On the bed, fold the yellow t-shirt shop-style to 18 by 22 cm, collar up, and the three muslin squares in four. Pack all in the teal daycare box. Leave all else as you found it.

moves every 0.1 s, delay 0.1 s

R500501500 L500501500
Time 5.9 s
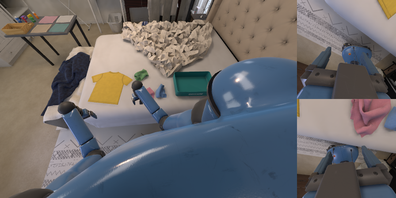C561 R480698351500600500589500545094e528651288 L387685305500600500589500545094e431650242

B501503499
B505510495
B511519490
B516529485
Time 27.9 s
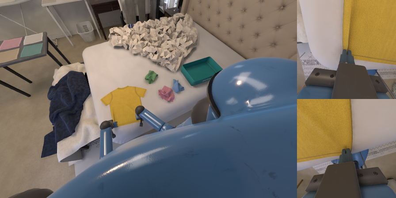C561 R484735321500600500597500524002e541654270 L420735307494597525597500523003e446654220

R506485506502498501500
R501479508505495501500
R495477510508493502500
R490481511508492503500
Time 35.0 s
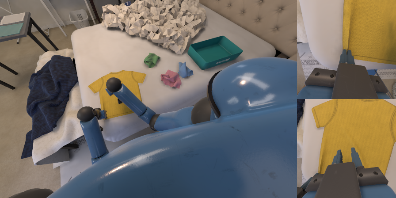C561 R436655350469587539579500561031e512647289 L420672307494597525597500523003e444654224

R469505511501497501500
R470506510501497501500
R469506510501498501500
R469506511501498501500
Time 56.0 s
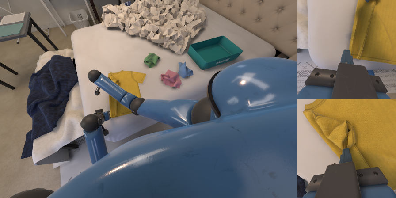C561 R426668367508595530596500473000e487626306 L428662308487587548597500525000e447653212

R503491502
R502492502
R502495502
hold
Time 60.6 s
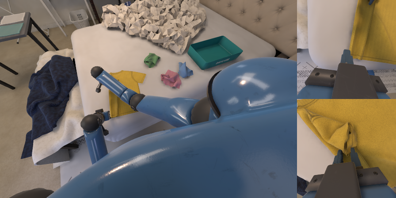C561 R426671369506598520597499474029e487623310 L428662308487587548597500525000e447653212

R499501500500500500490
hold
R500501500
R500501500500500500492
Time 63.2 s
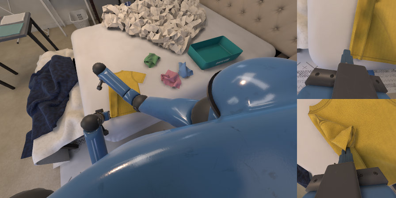C561 R428664371497598522598507481003e490626310 L428662308487587548597500525000e447653213

R510485510502491508500
R512486512502490509500
R513488513502491509500
R513492513502491509500
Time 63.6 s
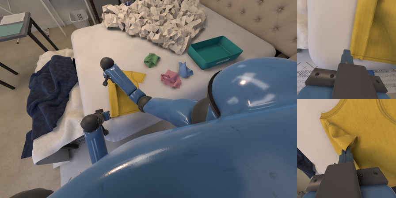C561 R432657376482596523598520495003e497630311 L428662308487587548597500525000e447653213

R513497513502490509500
R513501513502490509500
R513505512502490510500
R512507512502490510500
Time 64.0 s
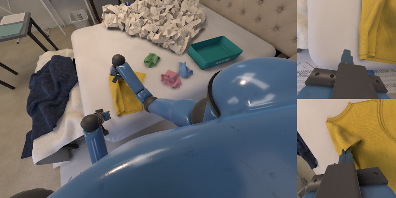C561 R438656381466591522594533510003e505634312 L428662308487587548597500525000e447653212

R512508512502491509500
R511509511502491509500
R510511510502491509500
R509513509501491509500
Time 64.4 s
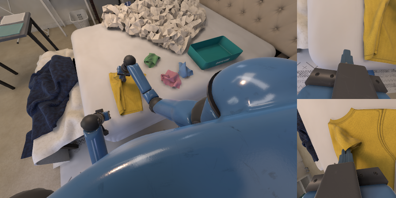C561 R443659386450585518586545524003e513637312 L428662308487587548597500525000e447653212

R508516508501492508500
R506517507502493507500
R504517505502494505500
R503514503501496504500
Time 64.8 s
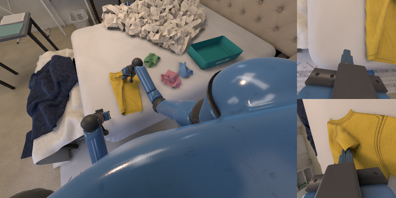C561 R446665389439578513577554535003e518639313 L428662308487587548597500525000e447653212

R502510501
R501505501500499501500
hold
R500501500
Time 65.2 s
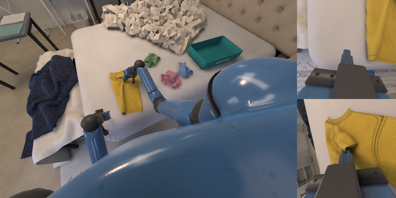C561 R447669390436576512574556537003e520640313 L428662308487587548597500525000e447653213

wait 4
R499499499500500499500
R498496497501501498500
R496491494502502496500
R495488491502503494500
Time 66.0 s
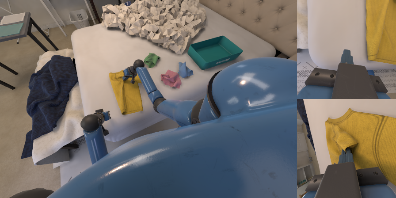C561 R447668389438577513575555537003e519640312 L428662308487587548597500525000e447653212

R492487489502504493500
R491488488502504493500
R489489487503503494500
R487490487503503494500
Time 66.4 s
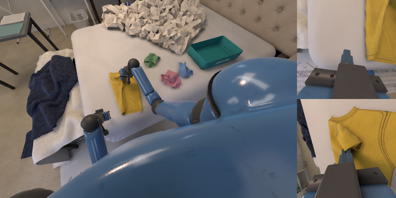C561 R444662385447583519582546534003e516640310 L428662308487587548597500525000e447653213

R486492487502503494500
R485492487502503494500
R485493486502502494500
R484494486502502494500
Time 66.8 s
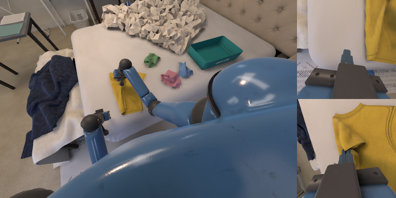C561 R438658379455586524588537532003e510639308 L428662308487587548597500525000e447653213

R483495486502503494500
R483496486502503494500
R484498486502503494500
R484499487502503495500
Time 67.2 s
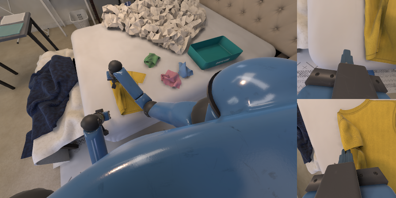C561 R430655373464589528592527529003e504637306 L428662308487587548597500525000e447653213

R484500487502503495500
R484501487502503494500
R483501488502503494500
R482502488502503494500
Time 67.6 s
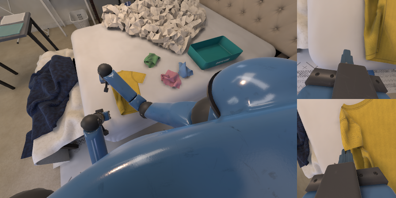C561 R423654367473591532595519525003e497634304 L428662308487587548597500525000e447653212

R482502488502503494500
R482502488502502495500
R482503489502502495500
R482504489502503495500
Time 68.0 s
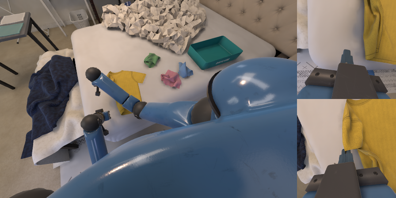C561 R415655362483592536597510522003e489630302 L428662308487587548597500525000e447653213

R483504490502503495500
R485504492502502496500
R489504494501501497500
R493503496501501498500
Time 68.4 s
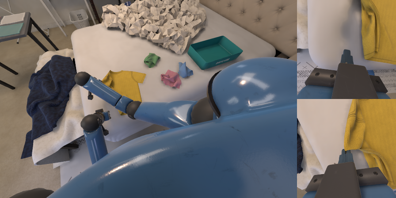C561 R408656358491591539598502518003e482624300 L428662308487587548597500525000e447653213

R497501498
R499501499
hold
hold
hold
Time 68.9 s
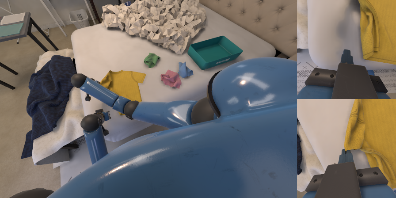C561 R406657357493591540599500517003e480623299 L428662308487587548597500525000e447653212

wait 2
R502500501500501500500
R505500503499502501500
R508499505499502501500
R511498507499503502500
R513499508499505503500
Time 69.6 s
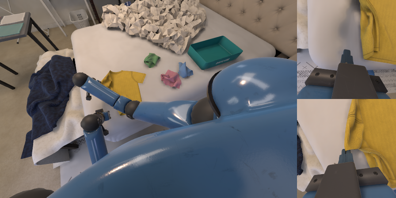C561 R408656358493592539599502514003e482624300 L428662308487587548597500525000e447653212

R514500508498505503500
R514501508498505503500
R514502508498505503500
R514505507499505503500
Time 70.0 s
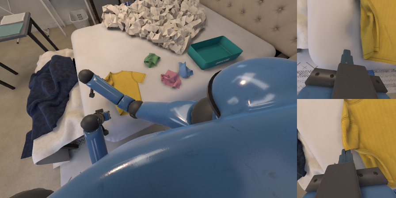C561 R414656362491592538599507508003e485626301 L428662308487587548597500525000e447653212

R514508508499504503500
R514509508499504503500
R514511507498505503500
R512512506498505503500
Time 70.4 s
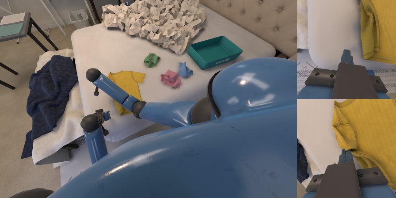C561 R420658365489592537599511501003e490630302 L428662308487587548597500525000e447653213

R511512505498505503500
R510512505499505504500
R509514504499505504500
R508515503498505503500
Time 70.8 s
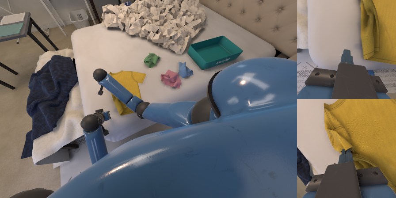C561 R425663367487593535598517493003e495633302 L428662308487587548597500525000e447653212

R506513503498504503500
R504510502499503502500
R502507501500502501500
R501504500500501501500
